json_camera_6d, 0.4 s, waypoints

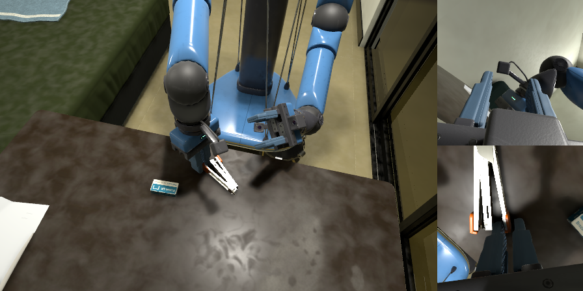R -41 40 695, 6 66 75, -69 57 -45, 13. L 82 -28 612, -64 16 -75, -27 -96 2, 44. Camera 1335, 2 -60 -80
{"right": {"position": [-0.041, 0.040, 0.695], "rotation": [0.721, 0.485, -0.495, -0.690, 0.569, -0.447], "gripper": 0.013}, "left": {"position": [0.082, -0.028, 0.612], "rotation": [0.720, -0.217, -0.659, -0.268, -0.963, 0.024], "gripper": 0.044}}

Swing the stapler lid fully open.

{"right": {"position": [-0.040, 0.040, 0.696], "rotation": [0.721, 0.485, -0.495, -0.690, 0.569, -0.447], "gripper": 0.000}, "left": {"position": [0.082, -0.028, 0.612], "rotation": [0.720, -0.217, -0.659, -0.268, -0.963, 0.024], "gripper": 0.044}}
